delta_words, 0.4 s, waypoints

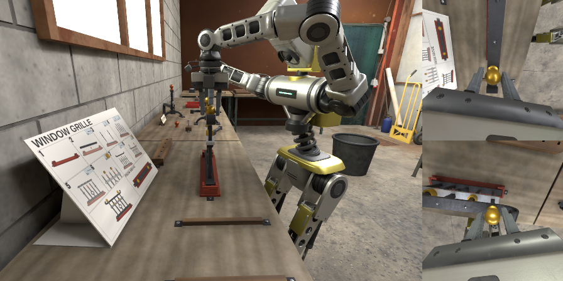R -10 131 976, 0 100 0, -39 0 92, 39. L -2 131 727, 0 100 0, 99 0 -14, 38. Base. Camera 408, 0 30 95, 100 -1 0

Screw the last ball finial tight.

R down 1 ccw 11 L right 0 ccw 11 open 1 B500500500
